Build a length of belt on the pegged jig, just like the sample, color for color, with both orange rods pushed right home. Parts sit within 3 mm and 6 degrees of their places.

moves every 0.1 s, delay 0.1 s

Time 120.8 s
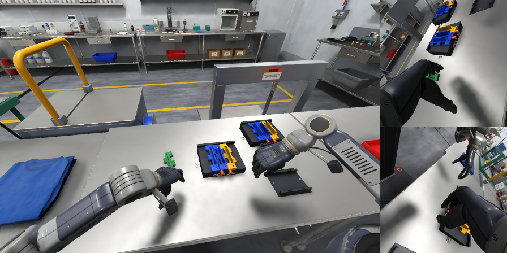C540 R564619323499600507402500480010t515529624i515564625m506544574r490540566l478539560e619585260 L483631313500600500443500418096t515512623i521394624m504394625r487393622l472396602e401614267

done
